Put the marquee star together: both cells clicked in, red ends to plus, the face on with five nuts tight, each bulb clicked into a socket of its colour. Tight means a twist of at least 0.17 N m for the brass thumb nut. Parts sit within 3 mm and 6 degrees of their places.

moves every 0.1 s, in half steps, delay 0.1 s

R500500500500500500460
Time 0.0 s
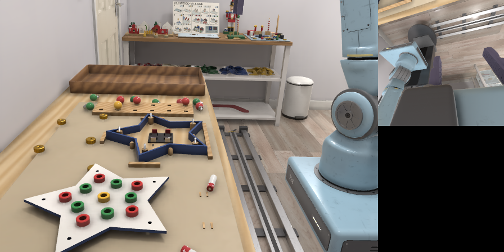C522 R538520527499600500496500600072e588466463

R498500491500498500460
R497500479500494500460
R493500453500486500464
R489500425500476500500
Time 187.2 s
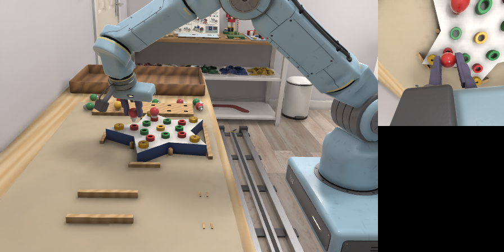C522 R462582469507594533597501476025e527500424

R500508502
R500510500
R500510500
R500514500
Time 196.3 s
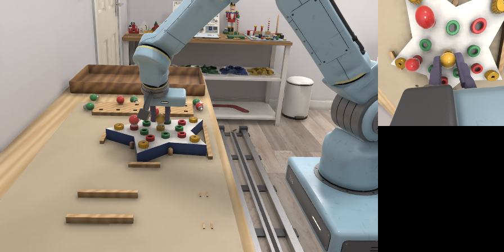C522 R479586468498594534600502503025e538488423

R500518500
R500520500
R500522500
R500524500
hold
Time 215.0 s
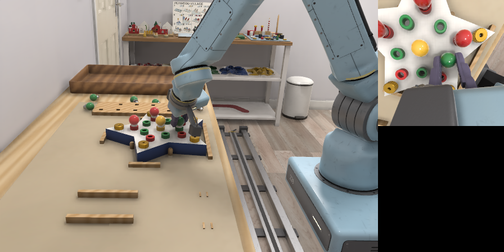C522 R492588467481585550580484558025e548482419

R500500500498500500507
hold
hold
hold
R498492500
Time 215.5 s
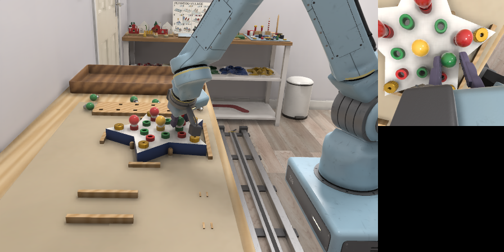C522 R492588467481585549580484558033e548481420

R497482497
R499460498
R496444501498502500500
R482448514493514496500
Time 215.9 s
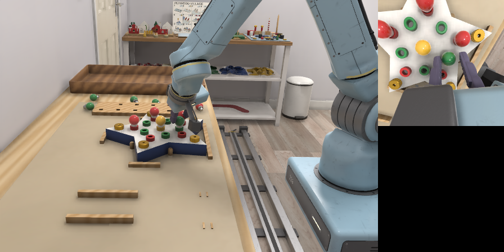C522 R492583467481585549580484558033e552479422

R467468527485530492503
R448488543478546490500
R436498552470556489500
R429502557465562492500
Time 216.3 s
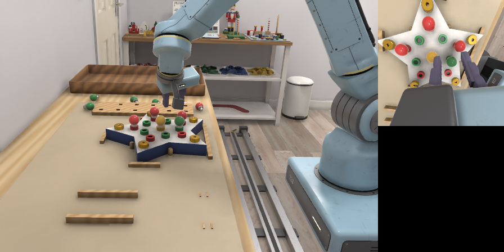C522 R485575473495590542590486542036e549479431

R428502559464566497500
R428500561465568502500
R424502566463572508500
R419500571460578513500
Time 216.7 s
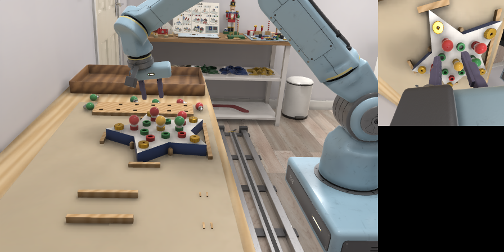C522 R469575485512598514599488498036e532493447

R414500574460584519500
R411502577462588528500
R408500583467594535500
R409498585472596540500
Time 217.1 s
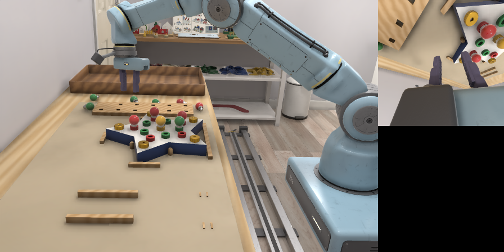C522 R451575501496598481582492443036e521511468

R413504578479594544500
R421514571489588545500
R427526565494582542500
R439550555500570535500
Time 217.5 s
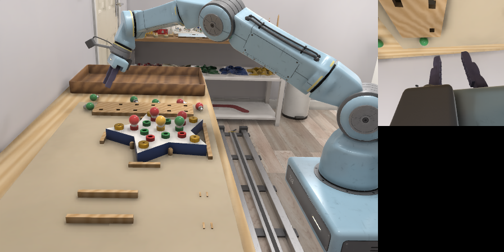C522 R432576518453586482530496405036e521519478

R452568544504558528500
R471558526504536517500
R487540511504518509500
R495520503
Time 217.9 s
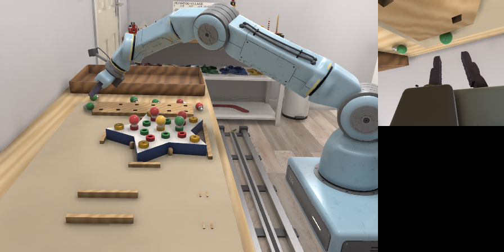C522 R422587527433574505489498401036e517525477

hold
hold
hold
R498506500
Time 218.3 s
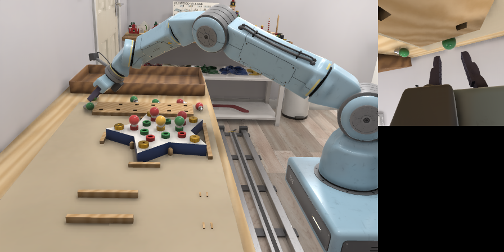C522 R421589528432573508487499401036e517526476

R496512499
R492522500500498502500
R487530501
R489532503500498500500
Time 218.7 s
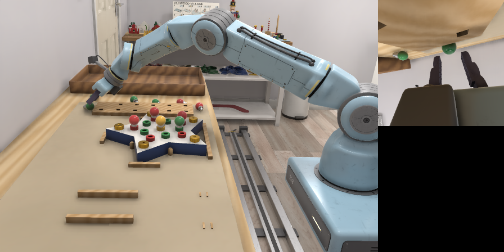C522 R420593528432573508487499401036e516528477

R490528500500496500500
R493514496
R496506493500500502464
hold
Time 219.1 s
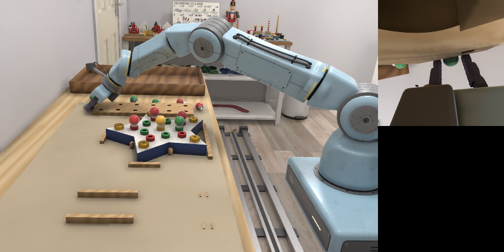C522 R418598527432573506489499401036e515533479

R500502500500500500500
hold
hold
hold
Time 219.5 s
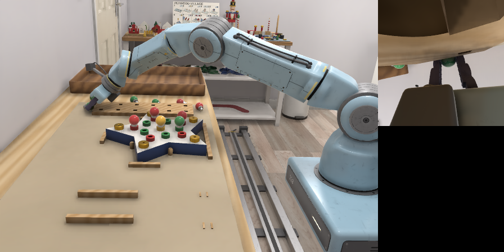C522 R418598527431572506489498401026e515533478

hold
hold
R502486500
R502468499500500498500
R512440486498496491500
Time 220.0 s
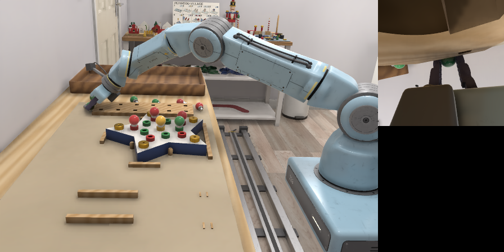C522 R418597527431572506489498401025e515532478

R525428473496490481500
R549438452494482464500
R571462435492476447500
R585486422493472437500
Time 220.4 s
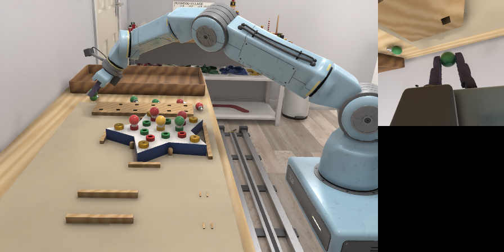C522 R424584521442582500496497400025e516523473

R592498415496472433500
R595504414498472430500
R595502414500474430500
R594504416502476431500
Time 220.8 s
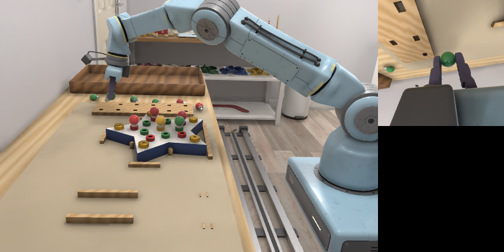C522 R443582504488599490515492401025e516518463

R592502415506476432500
R590502419510478434500
R579500429512482441500
R557500450510486457500
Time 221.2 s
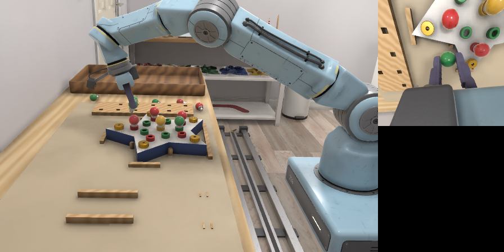C522 R463583486537593497526486404025e514517448

R537502468507492473500
R518502486503496486500
hold
hold
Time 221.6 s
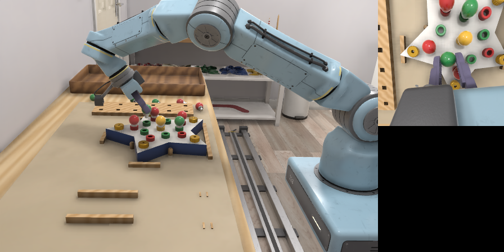C522 R472582478556582505529486406025e513518440

hold
R500504498498500500500
R500506498
R500510500498502500500
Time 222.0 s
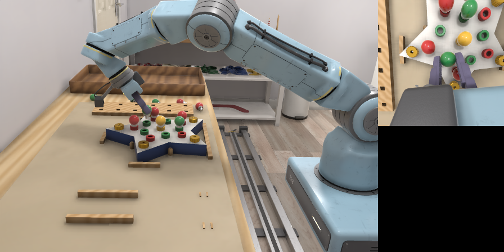C522 R472583478557582505530485406025e513518440

R500512500
R500514500
R500514500
R500516500
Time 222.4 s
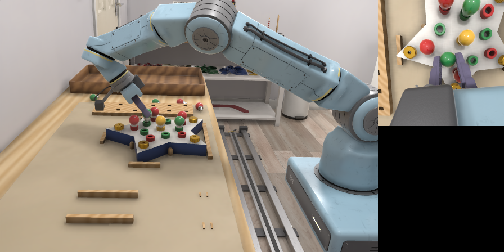C522 R472586478557582504529484406025e512520440

R500518500
R500516500
R502520500
R502522500
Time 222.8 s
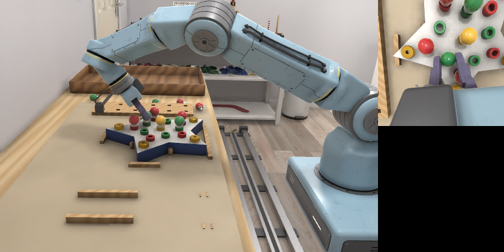C522 R472587478557582503529484406025e511521440

R500524500
hold
hold
R502526500
R502528500
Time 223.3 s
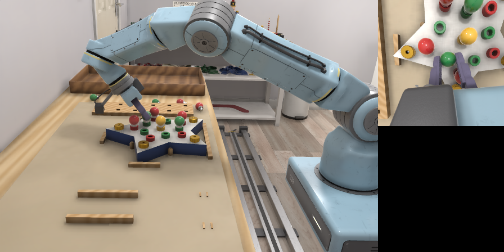C522 R472587478557582503529483406025e511521441

R502530500
R502530500
hold
hold
R502516500
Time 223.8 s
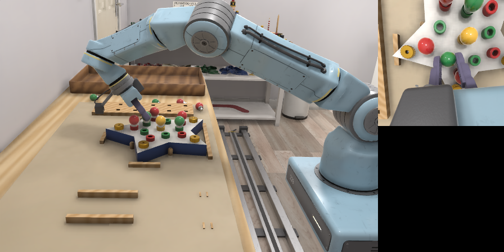C522 R472588478557582503529483406025e511522441

R500504500501500502510
R500500500501500502507
hold
hold
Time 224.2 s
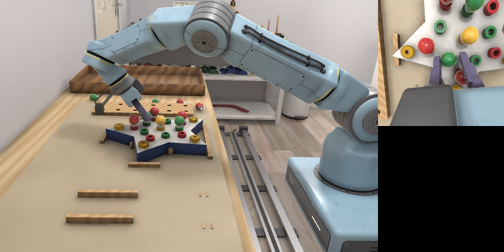C522 R472588478557582503529484406033e512521441

hold
R500490502
R499478504
R499452504500496500500
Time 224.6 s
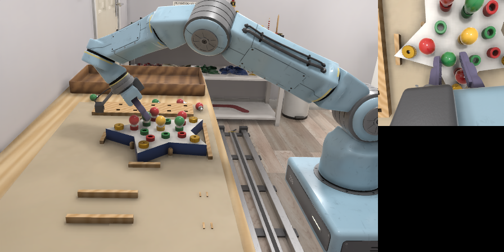C522 R472586478557582503529484406033e512520440

R496432501500492502500
R488436499497472512500
R482454498495450519500e534442486
R477476494490432524500
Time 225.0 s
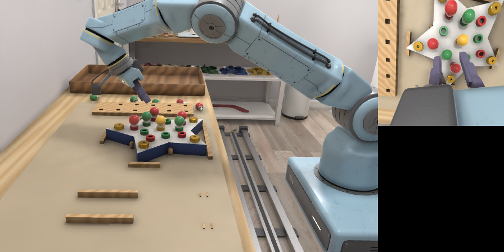C522 R470574479551586510544485411033e515514440

R471490493485418529500
R468500488478408530500
R467500484470400530500
R469498482465400525500
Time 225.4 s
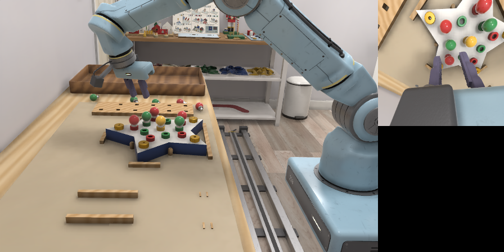C522 R464572477520596521590490457033e525500438

R475498484465406518500
R480498487470426511500
R490498491478452505500
R495498495489474503500
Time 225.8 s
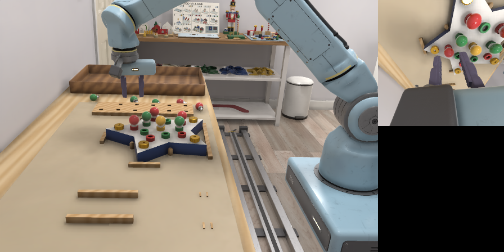C522 R459571473500600503598499519033e532493448

R498500500496490501500
hold
R500502500
hold
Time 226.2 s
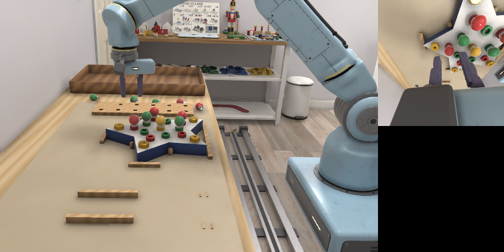C522 R459571473499600500596501527033e532493451

B500497500
B500490500
B500481500
B500472500
B500463500
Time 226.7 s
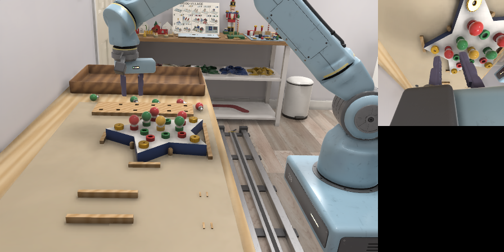C522 R459571477499600500596501527033e532493455

B501454500
B501447500
B500442500
B500439500
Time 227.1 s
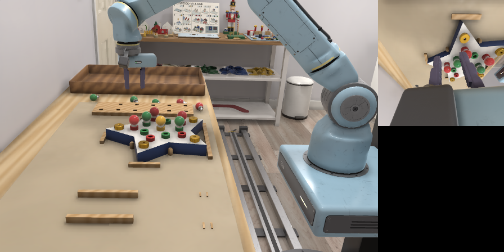C522 R457571496499600500596501527033e531493474

B500436500
B501434500
B501434499
B500436499
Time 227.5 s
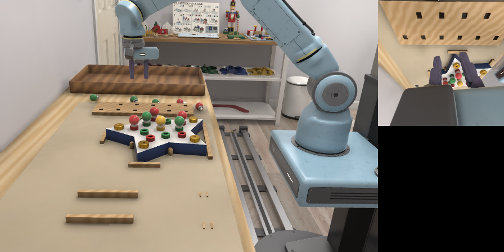C522 R456571524499600500596501527033e530493502

B500438500
B500443500
B501448500
B501455500
